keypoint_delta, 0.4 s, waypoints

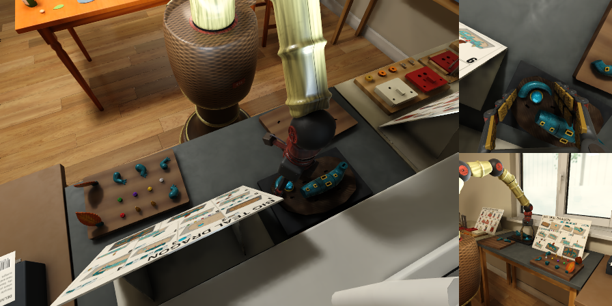R 153 645 280, 1 100 4, 58 -4 82, 88. Camera 694, -1 86 51, 100 2 0

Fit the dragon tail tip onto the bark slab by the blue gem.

R501478504501501500501501499
